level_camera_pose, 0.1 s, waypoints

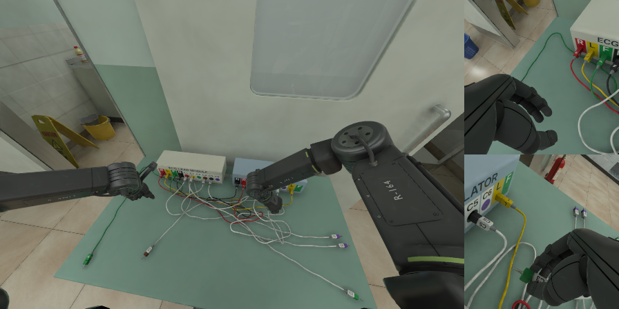R 158 621 310, -11 98 17, 96 15 -22, 8, tips 13 28 104, 20 48 106, 5 49 105, -8 36 47, -18 35 43. L -309 522 300, 30 95 1, 83 -26 -49, 17, tips 12 -24 104, 20 -53 105, 5 -55 105, -8 -34 55, -18 -33 50. Base. Camera 694, 0 71 70, 100 0 0
R539655327489598517596515478008t500500500i500500500m500500500r500500500l500500500 L423631325530595501583474451017t500500500i500500500m500500500r500500500l500500500 B500500500

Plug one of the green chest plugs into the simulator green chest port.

R536660334489598519598513488000t503518494i498490496m499493497r500499501 L423631325529596502584475452017m500501500
